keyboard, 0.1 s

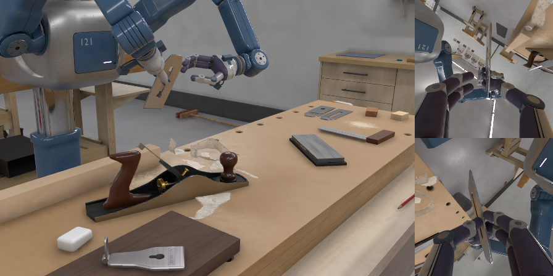R -124 176 1125, 14 49 86, -54 -69 48, 0, tips 0 -10 143, 12 6 146, -12 5 147. L -45 187 1201, -82 3 -57, 51 47 -72, 35, tips 0 27 145, 12 -26 147, -12 -26 147. Camera 1337, 0 30 95, 100 -1 0

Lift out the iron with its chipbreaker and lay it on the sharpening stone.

R> a2 L> a8 s5 x1
